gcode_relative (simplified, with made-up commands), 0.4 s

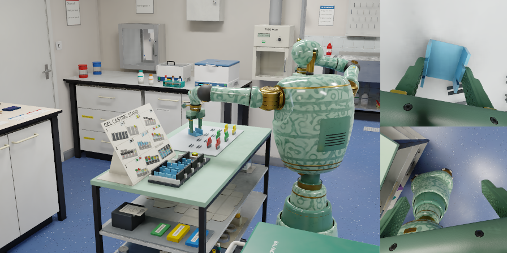R 409 -216 237, 0 0 -100, 0 -100 0, 110. L 539 423 41, 0 -1 -100, 30 -95 1, 55. Base. Camera -1635 1361 741, 89 -37 -28, -38 -92 0

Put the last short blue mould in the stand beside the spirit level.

T2 G91 G1 X-7.7 Y3.5 Z15.6 A0.0 B0.1 C1.0 S50.5
